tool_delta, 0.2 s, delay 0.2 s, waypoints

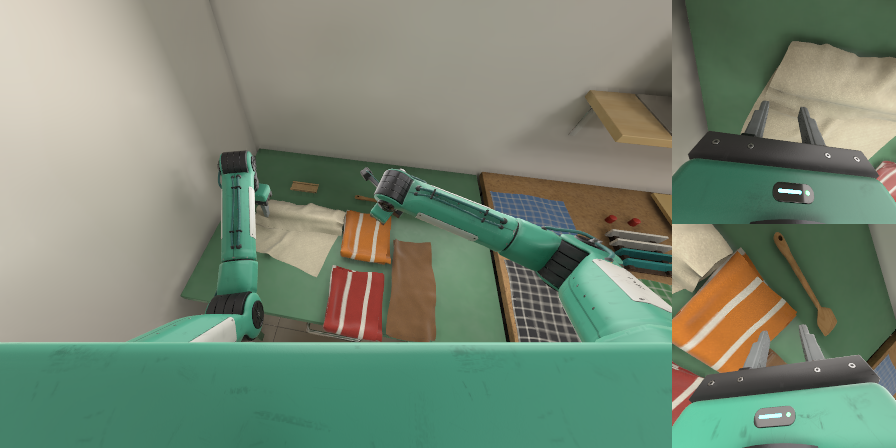R 154 627 480, 11 91 39, 62 -37 69, 44. L -252 668 512, 1 100 4, 98 0 -18, 44. Base. Head 0 55. Camera 1504, 0 82 57, 100 0 0

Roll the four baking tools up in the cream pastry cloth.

R521479495505495516500 L500501500 B500500500 E500499
